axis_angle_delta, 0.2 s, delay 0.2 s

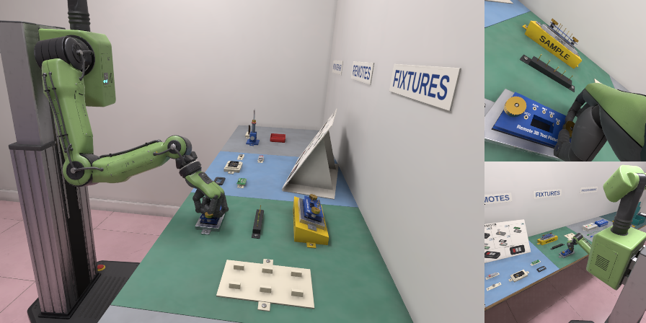R 531 -305 26, -4 -11 -99, 94 -34 0, 5, tips 19 32 106, 18 61 106, 7 44 64, -10 42 56. Base. Camera 643 -1130 475, -3 95 -31, 100 4 4

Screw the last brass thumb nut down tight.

position: 0.1 -0.4 -0.1; rotation: 0.47 -0.20 -0.86 14.2; gripper: 0.0; thumb: 0.0 1.0 -0.6; index: 0.2 -1.2 -0.6; middle: 0.0 0.0 -0.1; ring: 0.0 0.0 0.0
base: 0.0 0.0 0.0
